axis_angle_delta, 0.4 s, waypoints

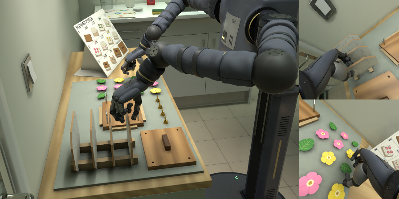R 449 -335 41, 0 0 -100, 100 -2 0, 29, tips 16 17 107, 16 77 107, 6 43 74, -10 40 66, -22 39 60. L 536 254 151, 0 0 -100, -100 2 0, 20, tips 15 -29 125, 23 -64 125, 7 -64 125, -10 -40 66, -21 -39 60. Base. Camera 594 1087 635, -13 -88 -46, -99 17 -3

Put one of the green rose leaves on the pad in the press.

right position: 0.0 0.0 0.0; gripper: 2.9; thumb: 0.0 0.0 0.0; index: 0.0 0.0 0.1; middle: 0.0 0.0 -0.1; little: 0.1 0.0 0.0
left position: 0.0 0.0 0.0; rotation: -0.04 -0.66 -0.75 0.2; gripper: 0.6; thumb: 0.0 -0.8 0.0; index: 0.0 0.6 0.0; middle: 0.0 0.9 0.0; ring: 0.0 0.0 0.0; little: 0.0 0.0 0.0
base: 0.0 0.0 0.0
